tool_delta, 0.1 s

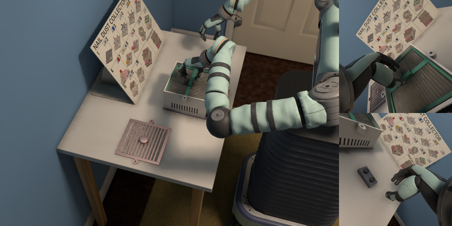R 180 1069 1261, 0 100 0, -100 0 -2, 30, tips 13 18 104, 20 60 105, 5 60 105. L 89 1033 999, -4 100 2, 96 4 -27, 30, tips 12 -18 105, 20 -61 106, 6 -61 106. Base. Camera 1166, 1 78 62, 100 -1 0

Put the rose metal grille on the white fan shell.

R500500500500500500501t500500500i500500500m500500500 L478489488500500506514t500507500i500493500m500494500 B500500500
